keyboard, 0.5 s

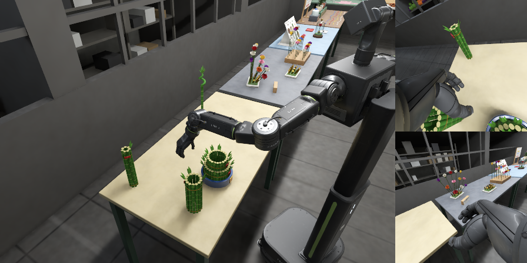R 840 724 1488, -76 64 -2, -2 1 100, 42, tips 13 12 105, 17 66 105, 3 67 105, -11 66 102, -23 69 92. L -58 775 912, 22 95 21, 91 -28 31, 42, tips 13 -12 105, 18 -67 105, 3 -67 105, -11 -67 102, -23 -69 92. Base. Camera 1022, -1 59 81, 100 1 0

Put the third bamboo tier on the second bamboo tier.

L> a23 r2 s53 k17 e6 l8 x1
